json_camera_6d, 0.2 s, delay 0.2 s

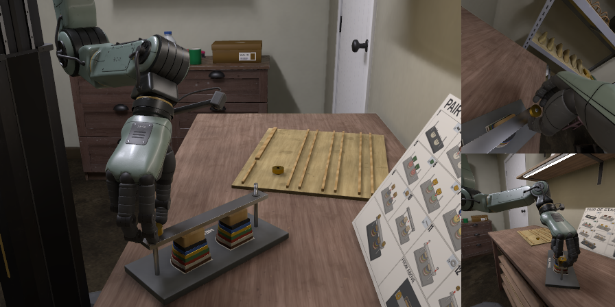R -120 109 698, 2 94 35, -27 34 -90, 38, tips 19 28 149, 31 84 150, 8 85 150, -13 49 77. Base. Camera 452, -2 -94 -35
{"arm": {"position": [-0.120, 0.109, 0.698], "rotation": [0.963, 0.079, -0.257, -0.268, 0.343, -0.900], "gripper": 0.038, "thumb": [0.019, 0.028, 0.149], "index": [0.031, 0.084, 0.150], "middle": [0.008, 0.085, 0.150], "ring": [-0.013, 0.049, 0.077]}, "base": [0.000, 0.000, 0.000]}

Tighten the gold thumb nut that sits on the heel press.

{"arm": {"position": [-0.120, 0.110, 0.699], "rotation": [0.979, -0.093, 0.179, 0.200, 0.337, -0.920], "gripper": 0.038, "thumb": [0.020, 0.027, 0.149], "index": [0.030, 0.084, 0.150], "middle": [0.008, 0.085, 0.150], "ring": [-0.013, 0.049, 0.079]}, "base": [0.000, 0.000, 0.000]}
